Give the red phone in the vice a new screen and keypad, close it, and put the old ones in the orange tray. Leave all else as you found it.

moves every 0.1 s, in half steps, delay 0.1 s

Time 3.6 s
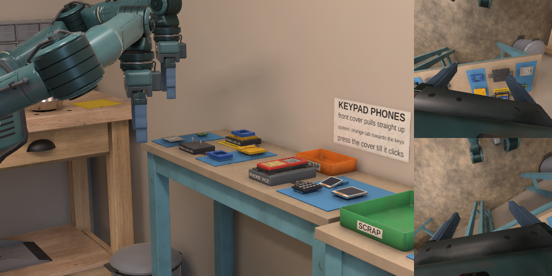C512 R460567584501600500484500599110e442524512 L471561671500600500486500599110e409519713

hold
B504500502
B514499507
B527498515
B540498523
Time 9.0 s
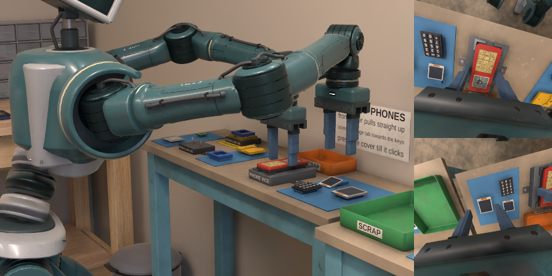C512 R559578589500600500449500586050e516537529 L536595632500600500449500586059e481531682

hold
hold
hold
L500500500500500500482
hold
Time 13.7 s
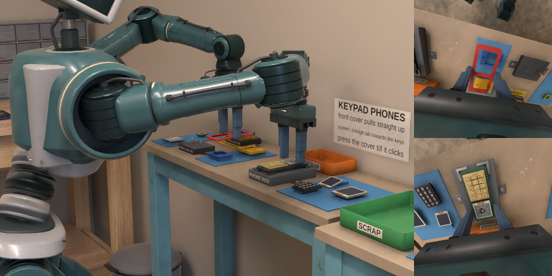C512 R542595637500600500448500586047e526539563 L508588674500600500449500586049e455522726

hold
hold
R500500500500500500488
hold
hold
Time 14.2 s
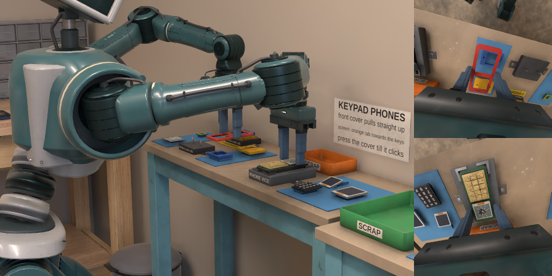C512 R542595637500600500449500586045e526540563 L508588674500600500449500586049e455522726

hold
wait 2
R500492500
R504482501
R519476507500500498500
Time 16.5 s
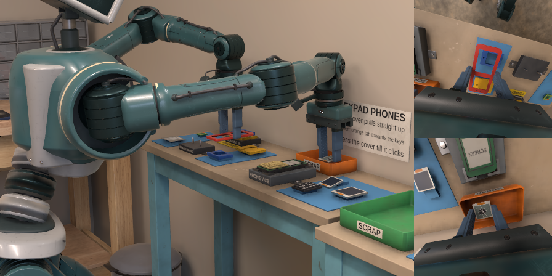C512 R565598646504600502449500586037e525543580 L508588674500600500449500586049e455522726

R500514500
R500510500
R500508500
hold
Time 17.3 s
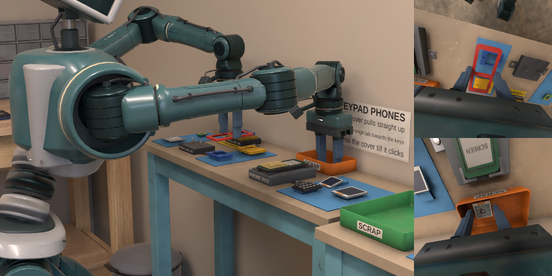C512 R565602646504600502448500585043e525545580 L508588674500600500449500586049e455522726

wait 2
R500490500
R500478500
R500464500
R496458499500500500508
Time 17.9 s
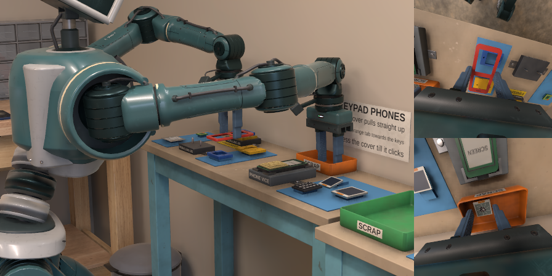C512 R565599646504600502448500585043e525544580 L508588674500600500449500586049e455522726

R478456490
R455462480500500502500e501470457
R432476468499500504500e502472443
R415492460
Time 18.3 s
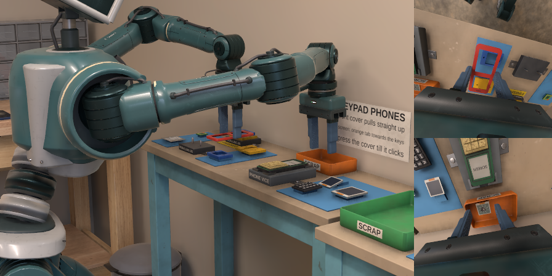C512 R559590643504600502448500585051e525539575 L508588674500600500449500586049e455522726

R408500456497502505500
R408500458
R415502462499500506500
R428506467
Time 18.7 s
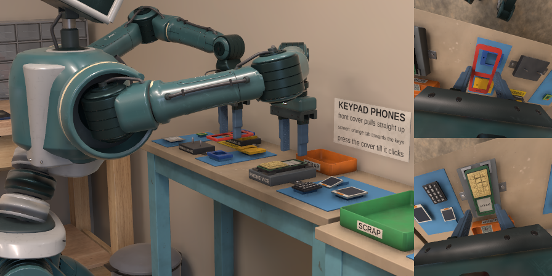C512 R540590634502600501448500586051e525537561 L508588674500600500449500586049e455522726

R450510477499500504500
R472514489
R487512495
hold
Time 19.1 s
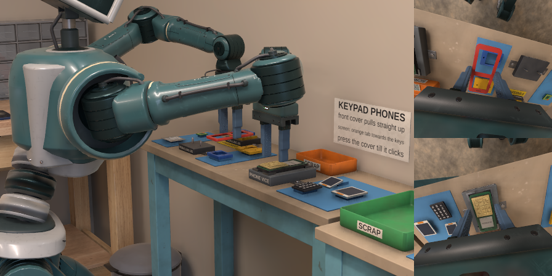C512 R531592630500600501448500586051e524537555 L508588674500600500449500586049e455522726

hold
hold
R500504500500500500497
R500510500
R502512500
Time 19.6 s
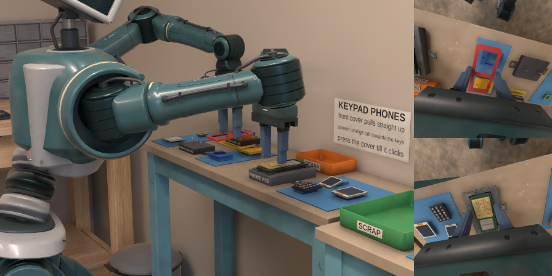C512 R531593630500600500448500586048e525538555 L508588674500600500449500586049e455522726

R502510500
R500506500
R500506500
R500504500
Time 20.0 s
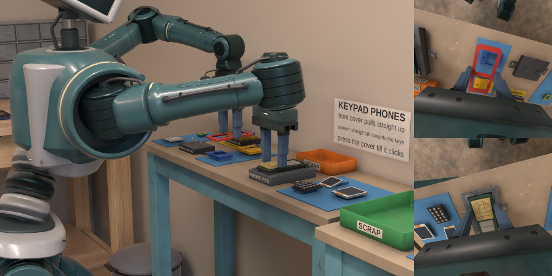C512 R531595630500600501448500586048e525539555 L508588674500600500449500586049e455522726

hold
hold
R500500500498500500488
hold
R500500500500500500500
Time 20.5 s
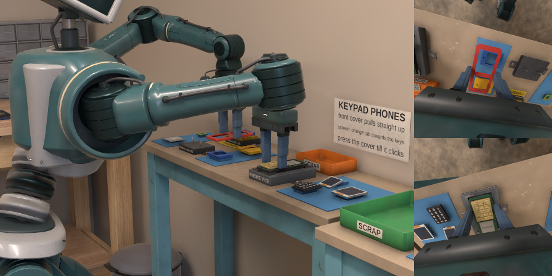C512 R531595630500600500448500586048e525539555 L508588674500600500449500586049e455522726

hold
hold
hold
R500492500
R503482503
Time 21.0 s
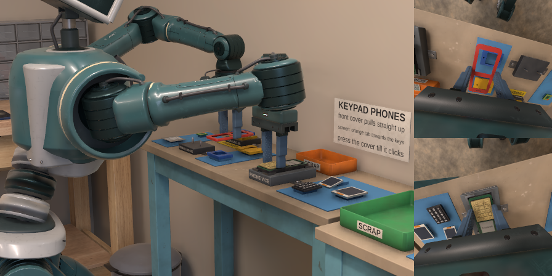C512 R531595630500600500448500586039e525539555 L508588674500600500449500586049e455522726

R517474515
R534474529500500498500
R556484549501500496500
R572494564503500497500e503494571
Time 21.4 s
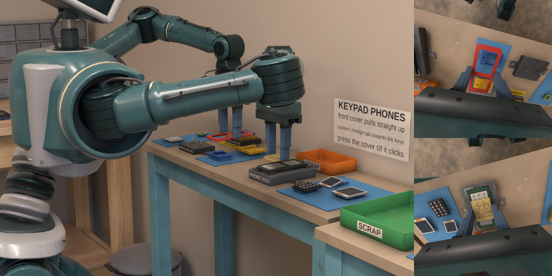C512 R534591633501600500449500586039e525537558 L508588674500600500449500586049e455522726

R583500573503500497500
R583502571503500495500
R576506565
R564508556501500494500
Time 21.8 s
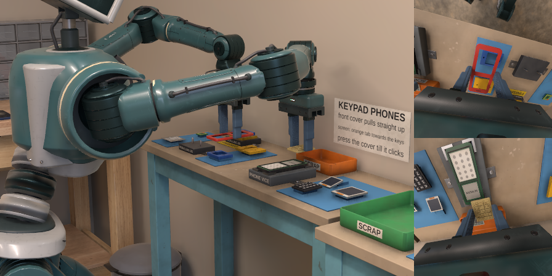C512 R550590647503600502448500586039e525537575 L508588674500600500449500586049e455522726

R545516541
R525520523
R512516509
hold
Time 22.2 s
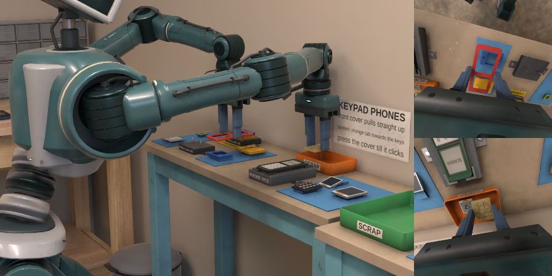C512 R560593656504600502449500586039e523541588 L508588674500600500449500586049e455522726

hold
hold
R500512500
R500524500
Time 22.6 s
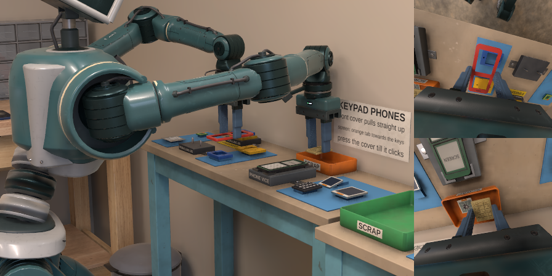C512 R560594656505600502449500586039e523541588 L508588674500600500449500586049e455522726

R500528498
R500524498
R500520500
R500514502
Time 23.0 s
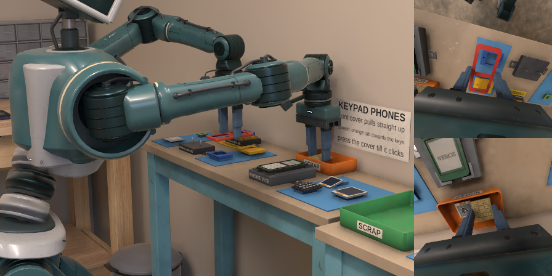C512 R560599656505600502449500586039e523543588 L508588674500600500449500586049e455522726

R500508500
R498506500
hold
R500502500500500500506
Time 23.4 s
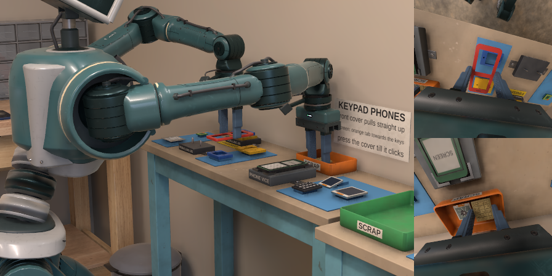C512 R560601656505600502449500586039e523545588 L508588674500600500449500586049e455522726

hold
hold
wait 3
R500490500
R500478500
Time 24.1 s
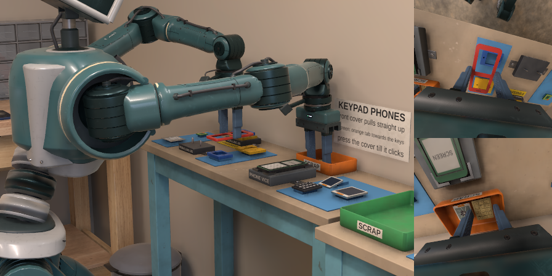C512 R560601656505600502449500586045e523545588 L508588674500600500449500586049e455522726

R500464502
R499458498500500500508
R500460477503500497500
R500464451506500493500
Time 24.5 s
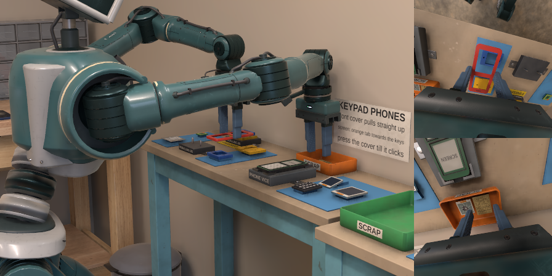C512 R560595656505600503448500586050e523542588 L508588674500600500449500586049e455522726

R498478425506500491500
R496492410506500491500
R496500402507500489500
R497500400507500489500
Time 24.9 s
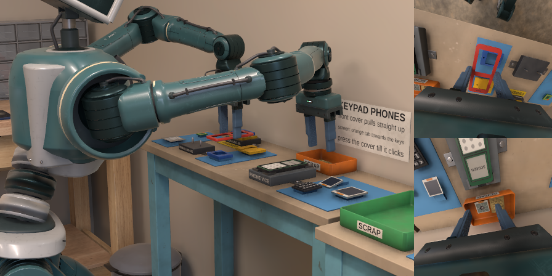C512 R560590642511599507448500586053e525538569 L508588674500600500449500586049e455522726

R496502402505500489500
R497506408505500489500e477502397
R495520422504500491500e476506415
R496534441503500495500
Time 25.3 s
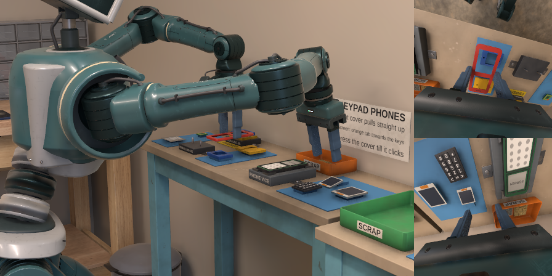C512 R560590622520597512449500586053e522539545 L508588674500600500449500586049e455522726

R498538467
R500532485
R499518496
hold
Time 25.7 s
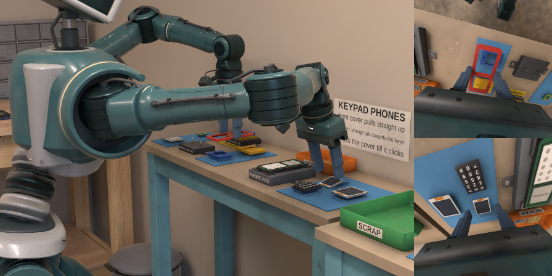C512 R559597613522597513449500586053e520542536 L508588674500600500449500586049e455522726

hold
hold
R503500503500500500494
R505502503
R505506503502498499500
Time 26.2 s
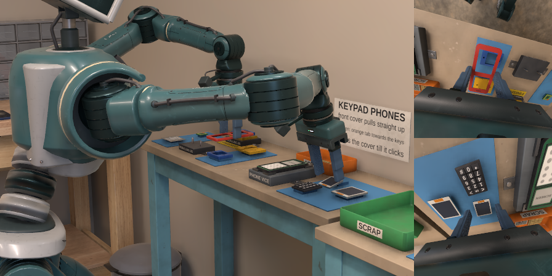C512 R559598613522597513449500586053e520542536 L508588674500600500449500586049e455522726

R504510501
R502510500500500500500
R500510500
R500508500
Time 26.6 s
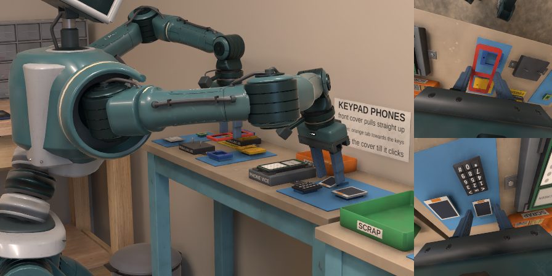C512 R560599614523596514448500585047e520543536 L508588674500600500449500586049e455522726

R500506500
R500504500
R500504500
hold
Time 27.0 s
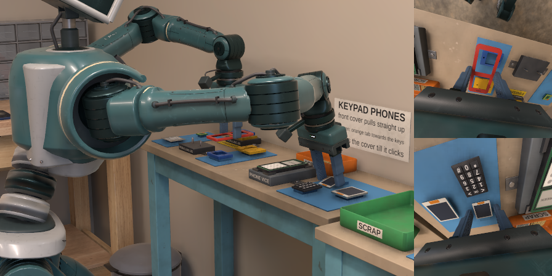C512 R560601614523596514448500586047e520543536 L508588674500600500449500586049e455522726

hold
hold
R500500500500500500488
hold
hold
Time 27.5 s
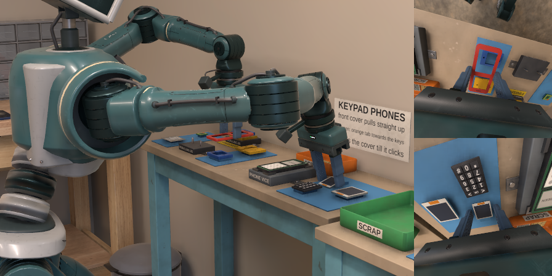C512 R560601614523596514448500586042e520544536 L508588674500600500449500586049e455522726

hold
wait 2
R500488500
R500474502
R494460507497500505500
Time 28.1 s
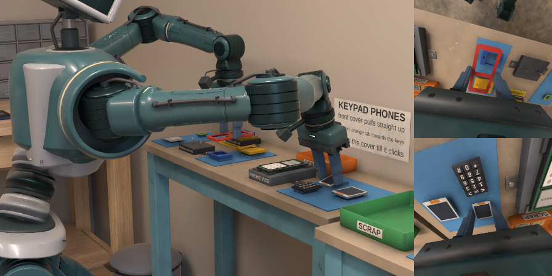C512 R560600614523596514448500585037e520543536 L508588674500600500449500586049e455522726

R485454517493500511500
R470460538492500515500
R454470558489500518500
R445484571489500520500
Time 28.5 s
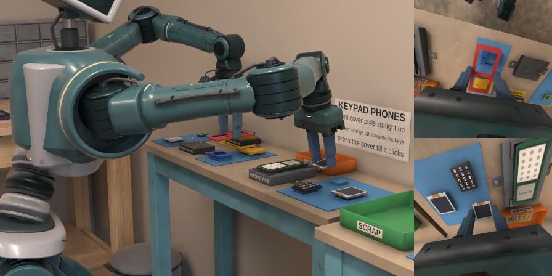C512 R555591619515598509448500585037e522539541 L508588674500600500449500586049e455522726

R444496572489500518500
R451506564490500516500e510490575
R460512552493500513500
R475516535496500507500
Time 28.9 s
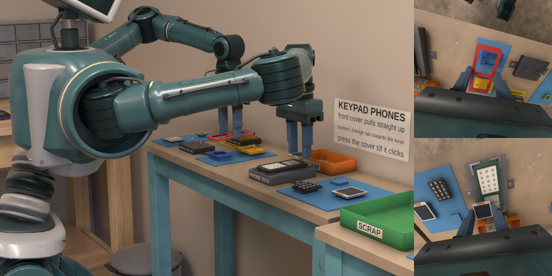C512 R544591633502600501448500585037e525537558 L508588674500600500449500586049e455522726

R485520517
R495514505
hold
hold
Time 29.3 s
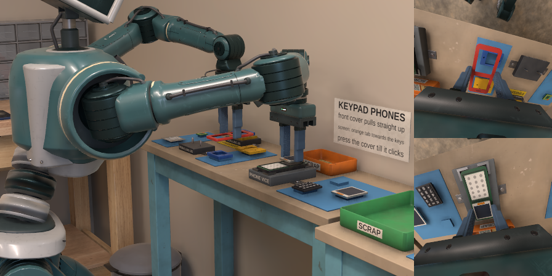C512 R542594637500600500448500585037e525538563 L508588674500600500449500586049e455522726

R502502500
R502506500
R500508500
R500506500
R500504500
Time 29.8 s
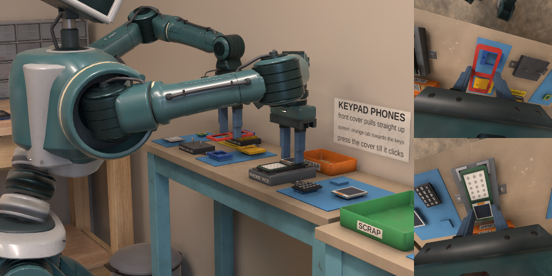C512 R542595637500600500448500585037e525538563 L508588674500600500449500586049e455522726

hold
R500502500
hold
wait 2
R500500500500500500507
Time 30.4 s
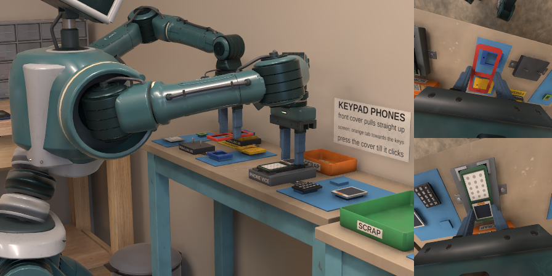C512 R542595637500600500448500585037e526539563 L508588674500600500449500586049e455522726

hold
hold
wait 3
R500490500
R500480498500500500511
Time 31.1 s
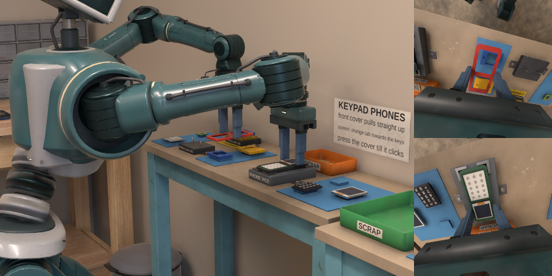C512 R542595637500600500448500585044e526539563 L508588674500600500449500586049e455522726

R503474482
R504474460500498500500
R507484434500496500500
R510494414
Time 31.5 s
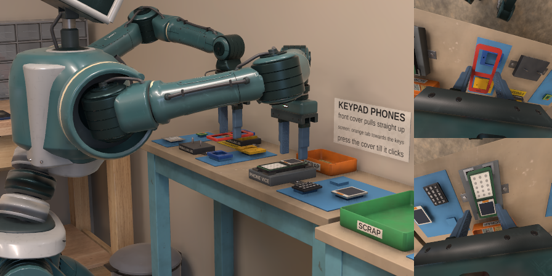C512 R542591633500600500448500585055e525537559 L508588674500600500449500586049e455522726

R513500402500496502500
R510504404500496502500
R509516418500496500500
R506530437e481512446
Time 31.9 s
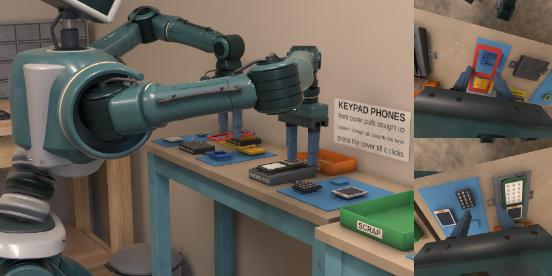C512 R545590614500600500445500584055e521539542 L508588674500600500449500586049e455522726

R503534464498498500500e489508470
R502528484
R501518496
hold
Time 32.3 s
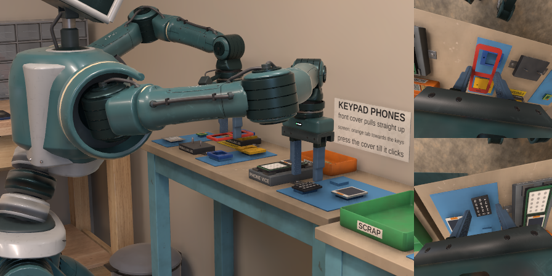C512 R546596605500600500444500583055e519541534 L508588674500600500449500586049e455522726

hold
hold
R500504500500500500494
R500510498500498500500
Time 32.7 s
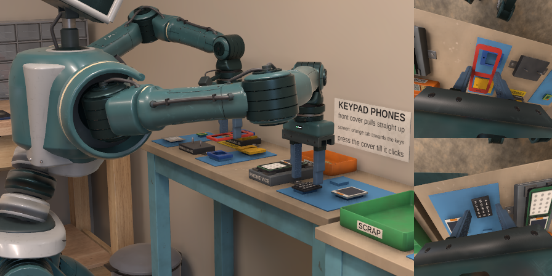C512 R546597605500600500444500583055e519541534 L508588674500600500449500586049e455522726

R500514498
R500512500
R500508500
R500506500
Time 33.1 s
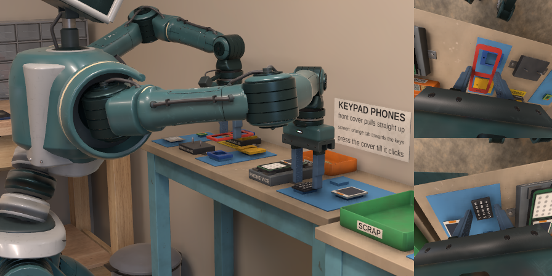C512 R546600604500600500443500582049e519542534 L508588674500600500449500586049e455522726

R500504500
hold
R500502500
hold
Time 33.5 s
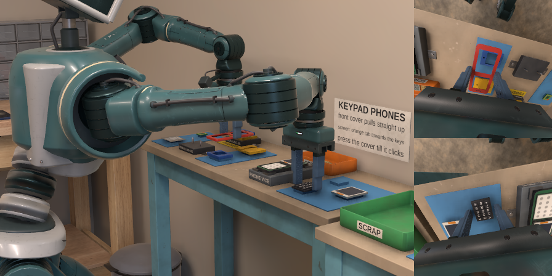C512 R546600604500600500443500582049e519543534 L508588674500600500449500586049e455522726

hold
hold
R500500500500500500487
hold
hold
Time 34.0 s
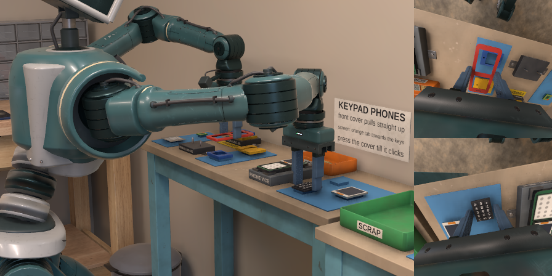C512 R546601604500600500443500582042e519543534 L508588674500600500449500586049e455522726

hold
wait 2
R500490500
R500478502
R496464507
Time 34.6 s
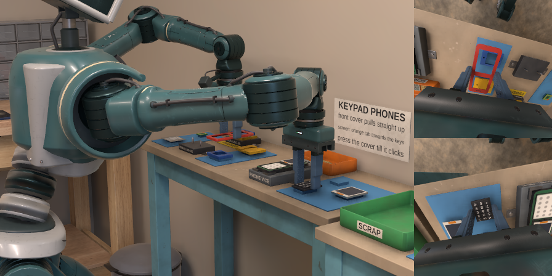C512 R546599604500600500443500582039e519542534 L508588674500600500449500586049e455522726

R489456518500502500500
R477460542500504500500
R463472565500506502500
R455484579500506500500e518480560
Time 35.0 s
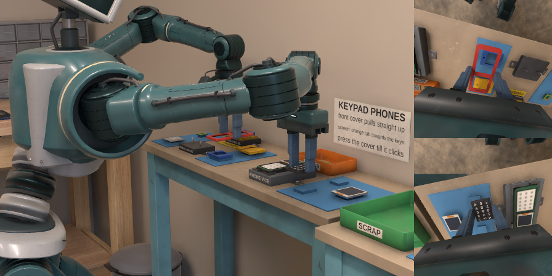C512 R542591610500600500445500583039e520539537 L508588674500600500449500586049e455522726

R455494579500506500500e516482566
R459504572e513488561
R468512560500504500500
R478518538
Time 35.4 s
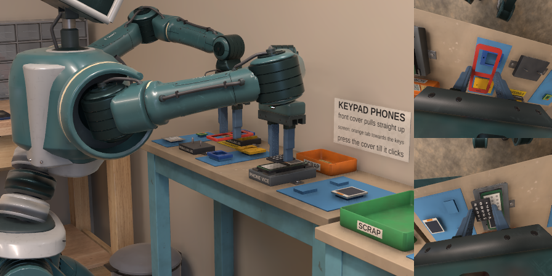C512 R533591626500600500448500585039e523536550 L508588674500600500449500586049e455522726

R489520520
R496512507
R500504502
hold
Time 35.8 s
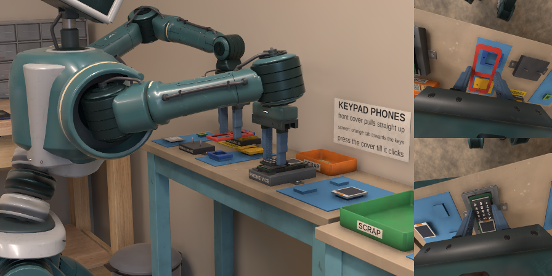C512 R531594630500600500449500586039e524537555 L508588674500600500449500586049e455522726

hold
R500504500
R500506500
R500508500
R500506500
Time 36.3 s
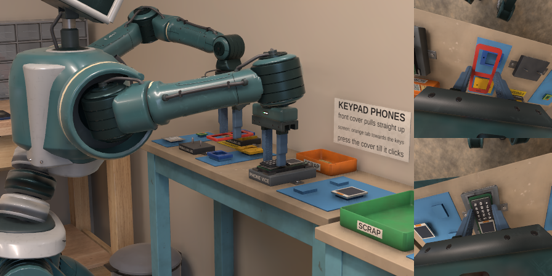C512 R531595630500600500449500586039e525537555 L508588674500600500449500586049e455522726

hold
R500502500
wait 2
R500502500500500500507
hold
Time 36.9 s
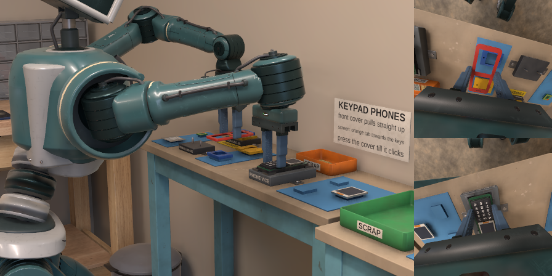C512 R531595630500600500449500586039e525538555 L508588674500600500449500586049e455522726

hold
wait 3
R500490500
R500476498 L500500498
R503456495 L510500486
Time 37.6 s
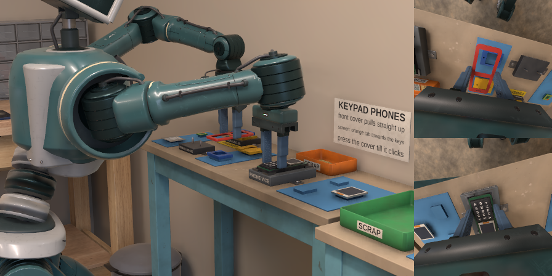C512 R531595630500600500449500586046e525537555 L508588674500600500449500586049e455522726

R512440485 L522500469
R529436460 L537502443
R545442435 L548502424
R559462416 L558502412e560502420
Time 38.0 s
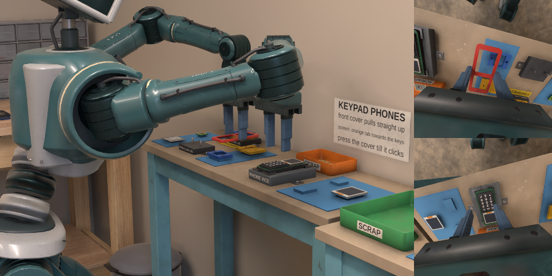C512 R534584626501600500448500586046e523533552 L512588667500600500449500586049e460522720

R565480407 L560502410e558504412
R566494405 L563504409e555514407
R563500407500500500500 L561502408e549520405
R560502412 L556504417e537522410
